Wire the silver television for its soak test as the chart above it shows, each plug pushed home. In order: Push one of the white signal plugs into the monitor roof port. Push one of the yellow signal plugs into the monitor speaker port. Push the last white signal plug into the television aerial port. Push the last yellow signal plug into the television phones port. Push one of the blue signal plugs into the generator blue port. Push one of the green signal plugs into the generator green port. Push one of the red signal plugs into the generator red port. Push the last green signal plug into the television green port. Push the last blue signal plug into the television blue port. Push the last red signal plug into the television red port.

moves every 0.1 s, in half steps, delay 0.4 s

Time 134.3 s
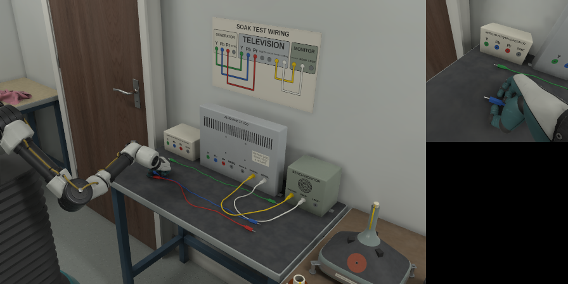C527 R436732633470590530565496576009t520530606i517565608m506544574r490540566l479539560e382696539

Rt495498501
hold
Rt497504500i501495500
Rt498504500
hold
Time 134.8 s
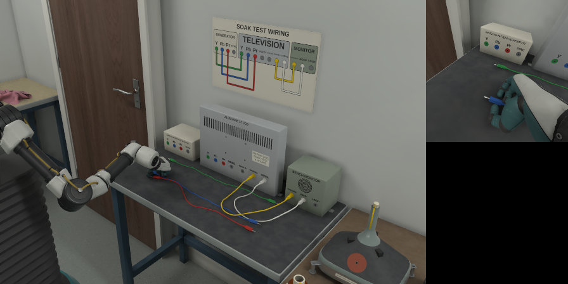C527 R436732633470590530565496576009t519530606i517565608m506544574r490540566l479539560e382696539

R500502500t498498500i500495500
Ri500495500
Ri500495500
Rt498503499i501496498m500500499
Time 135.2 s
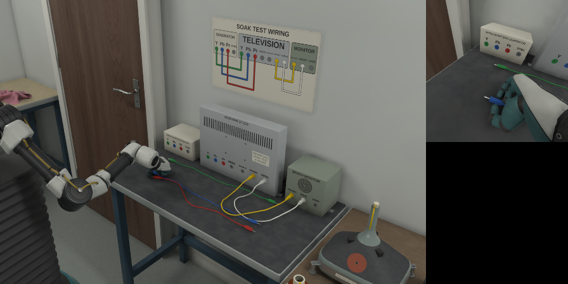C527 R436732633470590530565496576007t519531606i518562608m506544575r490540566l479539560e382696539

Rt499514494i502489492m500500497r500500497l500501498
Rt500522488i504482486l501500497
Rt501523487i505481486m500500497r500500497
Rt501524486i505479486m500500497r500500497l501501497
